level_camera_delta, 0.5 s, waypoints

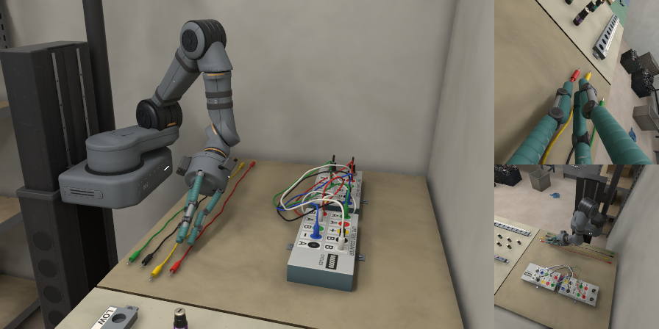R -128 477 806, -23 50 -83, -14 -87 -48, 14. Base. Camera 1340, 0 36 93, 100 -1 0

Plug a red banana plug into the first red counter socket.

R491528459500499499500
